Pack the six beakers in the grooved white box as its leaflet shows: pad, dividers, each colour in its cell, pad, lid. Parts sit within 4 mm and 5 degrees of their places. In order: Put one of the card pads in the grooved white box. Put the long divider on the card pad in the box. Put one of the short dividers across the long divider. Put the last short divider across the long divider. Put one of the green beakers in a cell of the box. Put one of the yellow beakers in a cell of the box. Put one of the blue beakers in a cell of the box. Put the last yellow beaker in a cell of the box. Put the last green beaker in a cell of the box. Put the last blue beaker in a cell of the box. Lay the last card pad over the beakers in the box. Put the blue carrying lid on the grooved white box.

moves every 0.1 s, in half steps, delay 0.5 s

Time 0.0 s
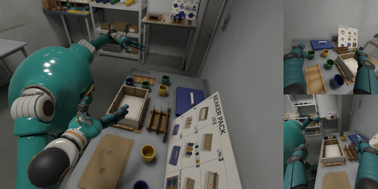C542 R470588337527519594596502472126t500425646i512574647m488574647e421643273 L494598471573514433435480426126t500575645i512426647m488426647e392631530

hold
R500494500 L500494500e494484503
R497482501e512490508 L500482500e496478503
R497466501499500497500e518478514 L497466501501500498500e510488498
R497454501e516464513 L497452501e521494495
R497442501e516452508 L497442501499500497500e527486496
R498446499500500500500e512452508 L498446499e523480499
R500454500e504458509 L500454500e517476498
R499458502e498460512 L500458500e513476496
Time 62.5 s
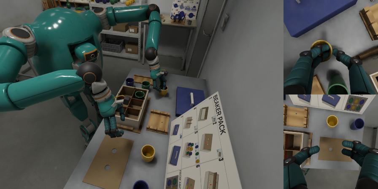C542 R484613333536592487489490401053t500464633i512535634m488535634e391572323 L535644426534592481433509427006t500513646i512489647m488491647e519553502

L500482500t500489495
L496462498t500493497i500507497m500507497
L485440486500502500500
L469428473500504500500
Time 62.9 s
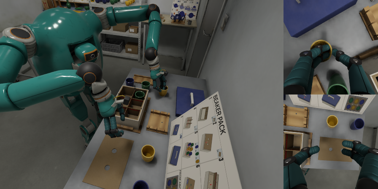C542 R484613333536592487489490401053t500464633i512535634m488535634e391572323 L535644426534592481433509427003t500510645i512490647m488490646e519553502

L452428457500506500500t500492497i500508497e491458473
L442436447502508501500t500490496i500509497m500509497e491460457
L435442442502508501500t500489495i500510496m500509496e491466448
L432448440499508502500e489472443
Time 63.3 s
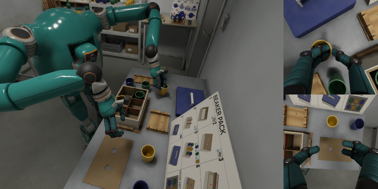C542 R484613333536592487489490401053t500464633i512535634m488535634e391572323 L534636425534592480432509427003t500510645i512490647m488490646e518549503

L431458437500508500500i500509496m500510496
L427468433500508500500
L425486432500506500500
L425498432500506500500
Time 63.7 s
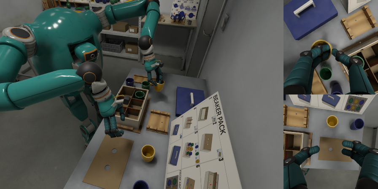C542 R484614333536592487489490401053t500464633i512535634m488535634e391572323 L522622414533592479428510431002t500510645i512490647m488490647e516541495

L427508436500508500500
L435516444500508500500e474506428
L455522461
L475520478499502502500
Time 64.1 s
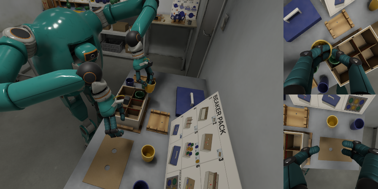C542 R484613333536592487489490401053t500464633i512535634m488535634e391572323 L506615401531592477425509435002t500510645i512490647m488490647e513537480

L488514492499502502500
hold
hold
hold
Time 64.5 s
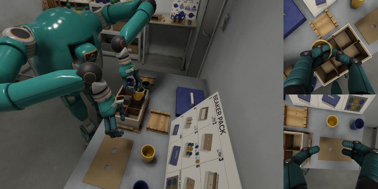C542 R484613333536592487489490401053t500464633i512535634m488535634e391572323 L492618389530592476422510438002t500510645i512490647m488490647e508539465

hold
hold
hold
L502520501501500498500
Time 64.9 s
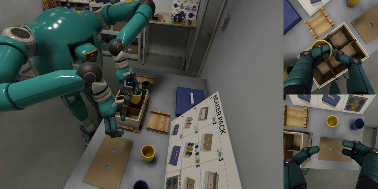C542 R484613333536592487489490401053t500464633i512535634m488535634e391572323 L490620388529592475421509439002t500510645i512490647m488490647e508540464

L502540501
L500560500
L500568500
L500564500
L500550500
L499536502
L499524502
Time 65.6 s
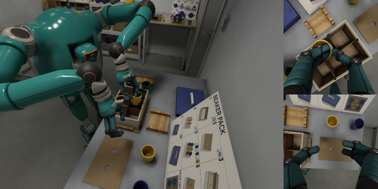C542 R484614333536592487489490401053t500464633i512535634m488535634e391572323 L491626388530592476421510439002t500510645i512490647m488490647e508545462

hold
L502504501501500498500
hold
hold
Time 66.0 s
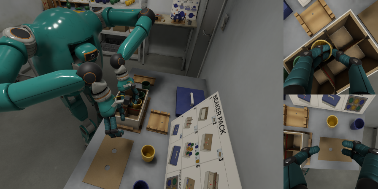C542 R484613333536592487489490401053t500464633i512535634m488535634e391572323 L491639387530592476421510439002t500510645i512490647m488490647e508553460

hold
Rt500495505i500505504m500505504
Rt500483512i500517511m500517511
Rt500470512i500527512m500527512
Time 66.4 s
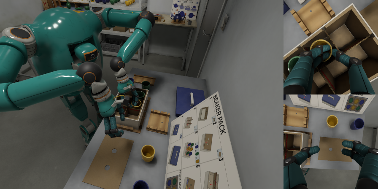C542 R484613333536592487489490401053t500464633i512535634m488535634e391572323 L491640388531592476421510439002t500510645i512491646m488490647e508554459

Rt500471507i500531507m500531507
Rt500482502i500518502m500518502
Rt500489499i500511499m500511499
Ri500504500
hold
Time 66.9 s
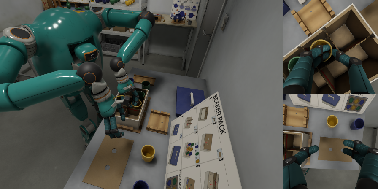C542 R484614333536592487489490401077t500453642i512547643m488547643e391572323 L491640388531592476421510439002t500510645i512491646m488490647e508554459

Rm500501500
R502502496t500505500i500495500m500495500 Lt500492497i500506498m500508497
R507508486t500513500i500488500m500487500 L502502501t500497499i500502499m500503499
R515516472t500512500i500489500m500488500 Lt500501500i500499500m500499500
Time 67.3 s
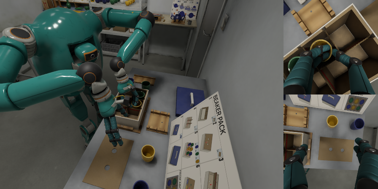C542 R484613333536592487489490401126t500426646i512572646m488572647e391572323 L491640388531592476421510439002t500510645i512491646m488490647e508554459

R525526452t500510500i500489500m500489500 Lt500502500i500498500m500498500
R535536437t500507500i500489500m500488500 L502500501t500503500i500496500m500497500
R539540425500502500500t500505500i500489500m500488500 L502484501m500497500e499482502
R540542422t500505500i500489500m500488500 L504464502i500498500
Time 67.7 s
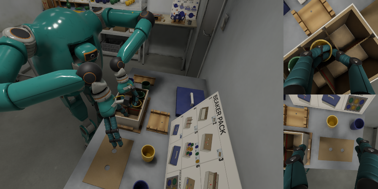C542 R484614332536592487489490401125t500428646i512570647m488570647e392573323 L491640388531592476421510439003t500510645i512491646m488490647e508553459

R541540420t500506500i500489500m500488500 L519450515500502500500
R540542422t500508500i500489500m500488500 L540446532501506503500m500499500
R537542429t500509500i500489500m500488500 L558454548503506504500t500501500i500499500
R534542439t500509500i500488500m500488500 L571466559504506502500
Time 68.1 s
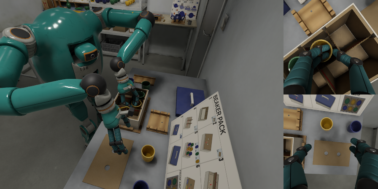C542 R490620321536593487489491401096t500442646i512555647m488554647e396576325 L491640388531592476421510439008t500513646i512488646m488488647e508552459

R522536457t500509500i500488500m500488500 L575474564504508502500
R512526477t500509500i500488500m500488500 L575476564504508502500e515480589
R506514489t500511500i500487500m500488500 L577476564502506501500e510480586
Rt500512500i500487500m500489500 L576474562502506501500
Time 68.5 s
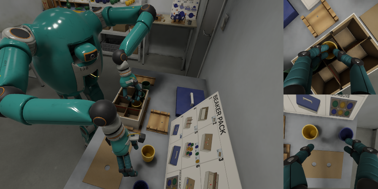C542 R499629303536593487489491401075t500449646i512542647m488540647e407579330 L497630393529592475420510441011t500514646i512487646m488486647e512544470

R500504500500502500500t500512500i500494500m500494500 L575478564504508502500
Rt500513500i500494500m500495500 L578474563502508501500
Rt500513500 L579476565502506501500
Rt500503499i500495499m500496499 L577476564504506502500
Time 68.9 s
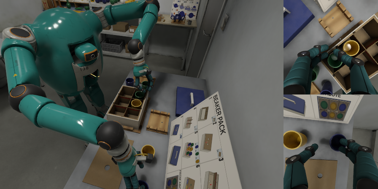C542 R503636295536592487489491401049t500461646i512528647m488525647e414580334 L514623406527593476417510446012t500515646i512486646m488486647e516540490

Rt500503500i500499500m500499500 L577476564504508502500
Rt500503500 L576476562504508502500e490498551
Rm500501500 L573480560502506501500e490498542
L565484554502506501500e492502532
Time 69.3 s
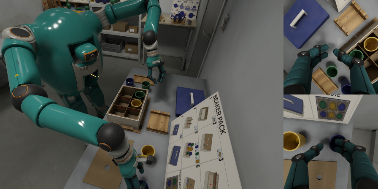C542 R503636295536592487488490401024t500476646i512518647m488517647e414580334 L530618420525594476414510451012t500515646i512486646m488486647e516539507

L547498540e497506519
L529508522e500508509
L513508509500502500500e501504503
hold
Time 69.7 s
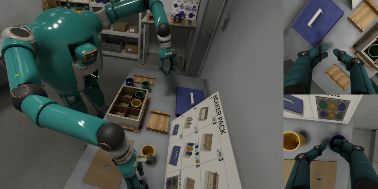C542 R503636295536592487488490401017t500481646i512516647m488515647e414580334 L547613434522595476411510456012t500515646i512486646m488486647e514539518

hold
hold
hold
hold
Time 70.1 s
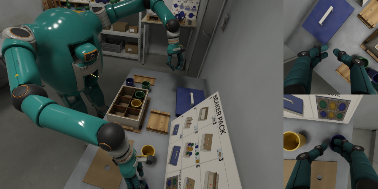C542 R503636295536592487488490401016t500483646i512516647m488516646e414580334 L556613441521595476410509458012t500515646i512486646m488486647e513540521

hold
L498502499
hold
hold
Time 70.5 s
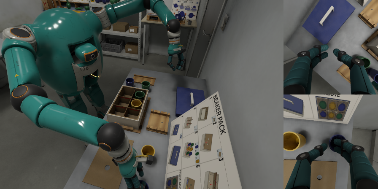C542 R503636295536592487488490401016t500483646i512516647m488516646e414580333 L556613441520595476409509458012t500515646i512486646m488486647e513540521

hold
R503516499501498498500
R507532499
R504536500500498500500
R502528501
R500516500
L500500500
hold
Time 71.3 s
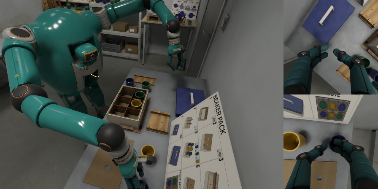C542 R503639295537592487488491401016t500483646i512516647m488516646e415582335 L556613441520595476409509458012t500515646i512486646m488486647e513540521

hold
Rt500505500i500495500m500496500
R500500500i500494500m500495500
Rt500506500i500494499m500495500
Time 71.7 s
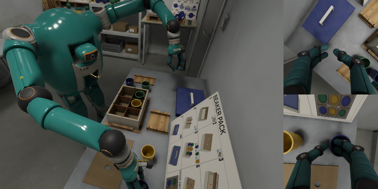C542 R504644295537592487489491401016t500483646i512516647m488516646e416583336 L556613441520595476409509458012t500515646i512486646m488486647e513540521

Rt500506500i500493499m500495500
Rt500506500i500494500m500495500
Rt500502499i500499499m500499499
Rt500506497i500496498m500496498
Rt500510495i500492496m500493497
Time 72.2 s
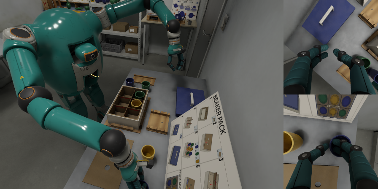C542 R504643295537592487489491401007t500488646i512511647m488512647e416583336 L556613441520595476409509458012t500515646i512486646m488486647e513540521

Rt500513494i500490496m500491496
Rt500512494
R500496500i500489495m500491496
R500482500
R500462504
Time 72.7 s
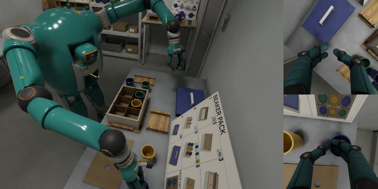C542 R504644295537592487489491401003t500490646i512510647m488510647e416583336 L556613441520595476409509458012t500515646i512486646m488486647e513540521

R491446522500494500500
R480440544500488500500
R469446565502486501500
R463456580502484501500
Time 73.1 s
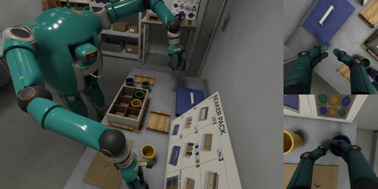C542 R504642295537592487489491401002t500491645i512509647m488510646e415583335 L556613441520595476409509458012t500515646i512486646m488486647e513540521

R461464588502482501500
R464468592501482503500
R471470595501482503500
R476476598502482501500e484500496
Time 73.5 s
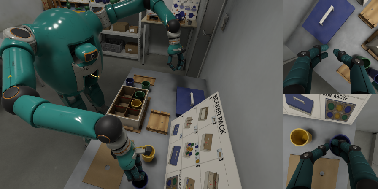C542 R500630304538592490496490401002t500491645i512509647m488510646e406579329 L556613441520595476409509458012t500515646i512486646m488486647e513540521

R482480601502484501500
R488482602502484501500
R493488605502482501500
R497490602500482500500
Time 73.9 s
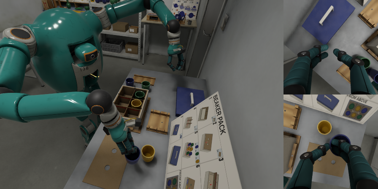C542 R492623324538592494509490401002t500491645i512509647m488510646e396576325 L556613441520595476409509458012t500515646i512486646m488486647e513540521

R499490603500482500500
R499490603500482500500
R500496597500484500500
R501500586501486498500
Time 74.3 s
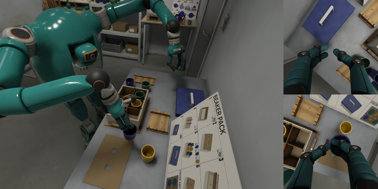C542 R489619346538593500522491403002t500491645i512509647m488510646e397577325 L556613441520595476409509458012t500515646i512486646m488486647e513540521

R501508564503488499500
R500514538502492501500
R499510515
hold
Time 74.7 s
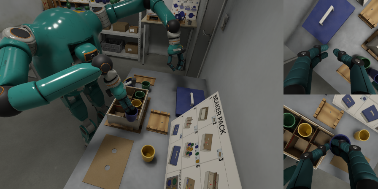C542 R489618368538592504534490407002t500491645i512509647m488510646e404577328 L556613441520595476409509458012t500515646i512486646m488486647e513540521

hold
R500500500
hold
hold
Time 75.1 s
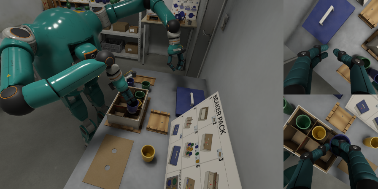C542 R489620378537592507540491409002t500491645i512509647m488510646e408579331 L556613441520595476409509458012t500515646i512486646m488486647e513540521

hold
R499518502499498497500
R498540504
R496562503
R498570499
R498566499
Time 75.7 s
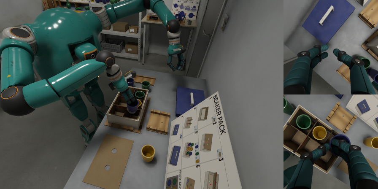C542 R489620378538592507540491409002t500491645i512509647m488510646e408580330 L556613441520595476409509458012t500515646i512486646m488486647e513540521

R500552500
R500536500
R500524500t500510496m500490496
hold
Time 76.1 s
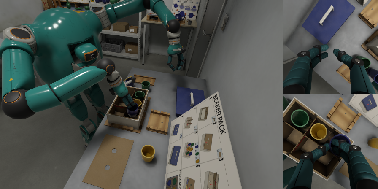C542 R489632378538592507540490409002t500491645i512509647m488510646e406586331 L556613441520595476409509458012t500515646i512486646m488486647e513540521

hold
hold
R500504500t500506498i500495498m500495498
Rt500501500i500500501m500500501
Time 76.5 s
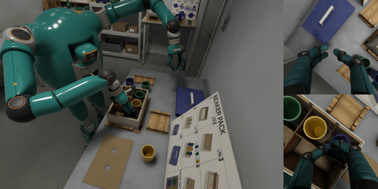C542 R489641378539592507540490409002t500491645i512509647m488510646e405590332 L556613441520595476409509458012t500515646i512486646m488486647e513540521

Rt500498500i500502500m500502500
Rt500497500i500503500m500503500
Rt500495500i500504499m500503499
R500502500
Rt500495501m500502500
Rt500495501
Rt500495501
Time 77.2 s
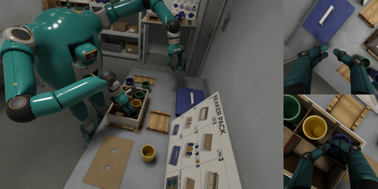C542 R489641378539592507540490409005t500490645i512511647m488512647e405591332 L556613441520595476409509458012t500515646i512486646m488486647e513540521

Rt500495501
R500490500t500495501
R500472500
R506450489500506500500t500496501
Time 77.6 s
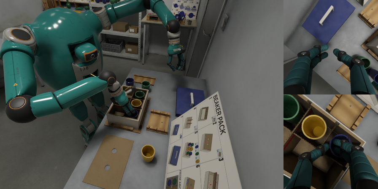C542 R489641378539592507540490409009t500488645i512514646m488514646e405591332 L556613441520595476409509458012t500515646i512486646m488486647e513540521

R516438470499514502500t500499501m500499500
R527448444499522502500t500502500m500499500
R536472422499526502500m500499500
R542494409499528502500m500501500
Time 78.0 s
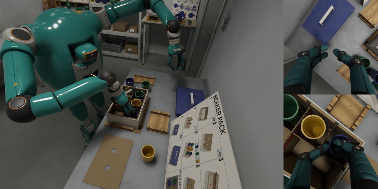C542 R489640378538592507540490409013t500484645i512514646m488514646e405589332 L556613441520595476409509458012t500515646i512486646m488486647e513540521

R544506406500528500500m500501500
R544512406500528500500
R542514405498528499500
R541518411498526499500
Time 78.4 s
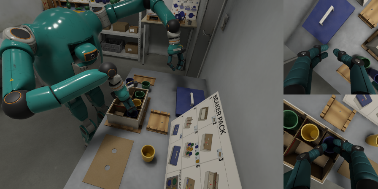C542 R493629370538592502529490405014t500483646i512514646m488514646e407583331 L556613441520595476410509458012t500515646i512486646m488486647e513540521

R539520416499524497500
R530522432499522497500
R520524456498516499500
R510518480498508499500
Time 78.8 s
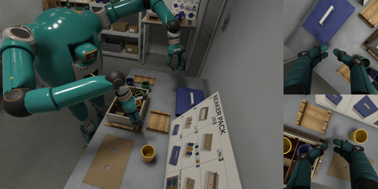C542 R503630348537593495508491401013t500484646i512514646m488514647e410582332 L556613441520595476409509458012t500515646i512486646m488486647e513540521

R504508493
hold
hold
hold
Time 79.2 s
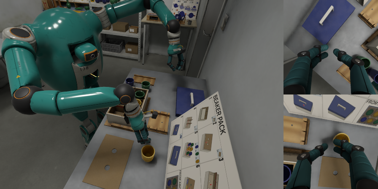C542 R510634332536592488491491401013t500484646i512514646m488514647e415583335 L556613441520595476410509458012t500515646i512486646m488486647e513540521

hold
R503516499t500499500i500501500m500501500
R505534498
R503538499
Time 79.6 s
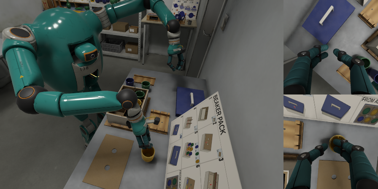C542 R511636330537592487489490401013t500484646i512514646m488514647e415583335 L556613441520595476409509458012t500515646i512486646m488486647e513540521

R501530498499500497500
R500518500
hold
hold
hold
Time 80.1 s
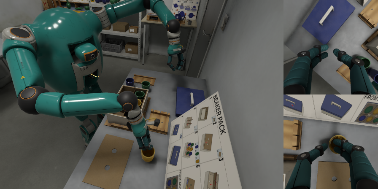C542 R512641330537592487489491401015t500483646i512515646m488515647e416586336 L556613441520595476409509458012t500515646i512486646m488486647e513540521

Rt500505500i500496500m500496500
Rt500506500m500495500
Rt500506500i500496500m500495500
Rt500506500i500495500m500495500
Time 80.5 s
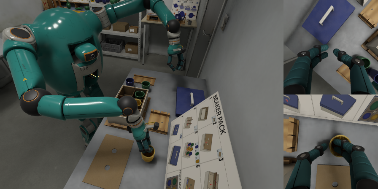C542 R512644330538592487489490401015t500483646i512515646m488515647e415587337 L556613441520595476409509458012t500515646i512486646m488486647e513540521

Rt500501500i500500501m500495500
Rt500503498i500499499m500498499
Rt500507496i500495497m500496497
Rt500512494i500491496m500493496
Rt500511495i500492497
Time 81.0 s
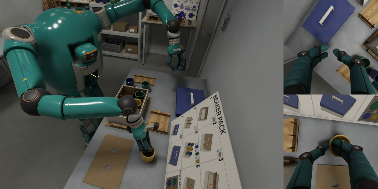C542 R512644330538592487489490401006t500489646i512512647m488511647e415587337 L556613441520595476409509458012t500515646i512486646m488486647e513540521

Rt500510496
R500496500
R500482500m500492497
R498462504500502500500
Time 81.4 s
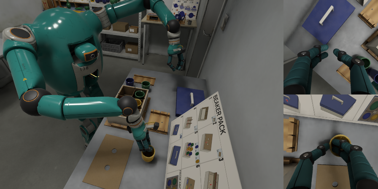C542 R512644330538592487489490401003t500490645i512511646m488510646e415587337 L556613441520595476409509458012t500515646i512486646m488486647e513540521

R493444519501512503500
R487436538503522504500i500492497e505478498
R480438557503530504500t500510495m500490496
R473446569503534504500
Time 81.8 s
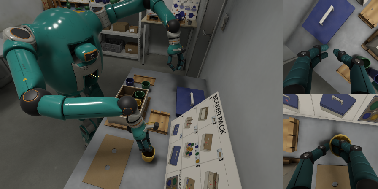C542 R511643330538592487489490401002t500491645i512511646m488510646e415586336 L556613441520595476409509458012t500515646i512486646m488486647e513540521

R470452579503534504500
R470456579503534504500
R469460583501536503500
R468466585501536503500
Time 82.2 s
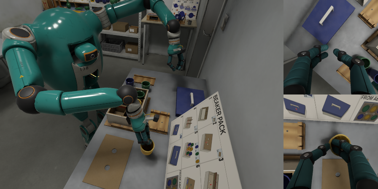C542 R509631336535592484478491403002t500491645i512511646m488510646e416581335 L556613441520595476409509458012t500515646i512486646m488486647e513540521

R468472587501534503500e536484525
R468478589499534502500e541464526
R467486591497536501500e542446528
R466494588499536502500e543440534
